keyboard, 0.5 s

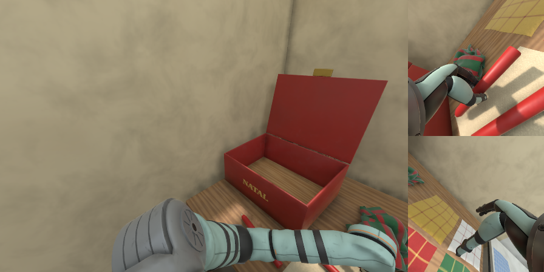R 565 347 -119, 25 96 15, 80 -29 52, 81, tips 13 -10 103, 18 89 104, 3 90 105. L 407 584 238, 0 100 0, -87 0 -50, 17, tips 13 -23 104, 18 -50 105, 3 -54 104. Base. Head 69 26. Camera 1431, -4 46 89, 100 9 0

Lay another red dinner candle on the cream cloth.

L> d35 s36 e4 x15 B -9 3 4.4
